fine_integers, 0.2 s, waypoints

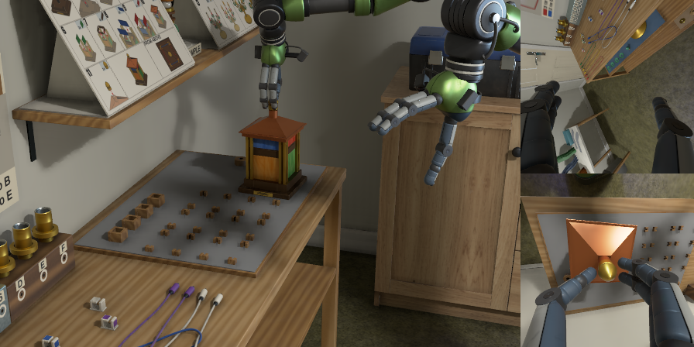R 639 -267 235, 4 16 -99, 28 95 17, 30, tips 0 -24 145, 12 23 147, -12 23 146. L 461 419 354, 64 29 -71, -65 -29 -71, 126, tips 0 75 145, 12 -74 147, -12 -74 147. Base. Camera 735 1594 790, -3 -93 -37, -100 4 0
63865,-26734,23491,4434,30802,2591,2979,0,-2376,14520,1151,2318,14656,-1152,2307,14612,46099,41903,35416,-20383,13227,-5481,12610,0,7518,14543,1152,-7409,14653,-1152,-7409,14653,0,0,0

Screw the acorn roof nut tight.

63839,-26809,23509,-9979,30217,2444,2529,0,-1976,14520,1152,1819,14656,-1152,1907,14612,46091,41937,35413,-20326,13354,-5499,12610,0,7520,14542,1152,-7410,14652,-1151,-7410,14652,-10,86,4
